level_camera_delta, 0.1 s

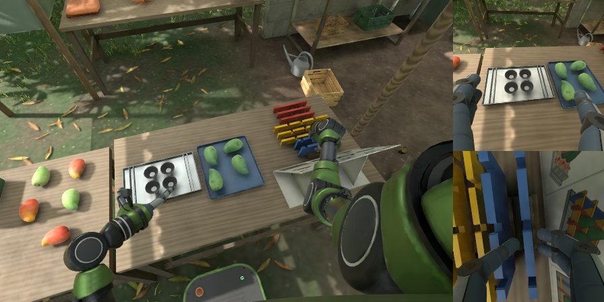R 436 871 606, 25 97 7, 28 0 -96, 25, tips 0 -21 145, 12 20 147, -12 20 147. L -251 641 264, -8 57 82, 100 0 10, 126, tips 0 75 145, 12 -74 147, -12 -74 147. Base. Head -16 57. Camera 959, 0 84 55, 100 0 0

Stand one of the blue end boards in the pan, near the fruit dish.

R499501500500500500495t500504500i500496500m500496500 L500500500500500500500 B500500500
